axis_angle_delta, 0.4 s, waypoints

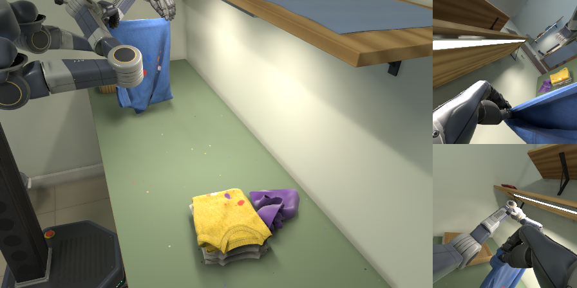R 341 274 1199, 9 56 -83, 54 67 51, 0, tips 11 43 125, 20 51 126, 3 53 126, -13 47 122, -27 49 110. L 584 324 1198, 31 -53 -79, -40 69 -61, 0, tips 14 -39 126, 21 -51 126, 3 -48 126, -13 -47 122, -28 -49 109. Base. Camera 359 -1138 1563, 24 79 -56, 96 -28 1

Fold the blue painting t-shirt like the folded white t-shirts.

right position: -0.2 -4.1 -4.0; rotation: -0.67 0.34 -0.66 4.4; gripper: 0.0; thumb: 0.6 1.9 -0.7; index: 0.0 -1.2 -0.5; middle: 0.1 -0.7 -0.3; ring: 0.0 0.0 0.0; little: 0.0 0.0 0.0
left position: -0.2 -4.1 -4.0; rotation: 0.52 0.23 -0.82 0.4; thumb: 0.3 -2.4 -0.9; index: -0.1 0.9 -0.4; middle: 0.2 0.6 -0.3; ring: 0.0 0.0 0.0; little: 0.0 -0.1 0.0
base: 0.0 0.1 0.0
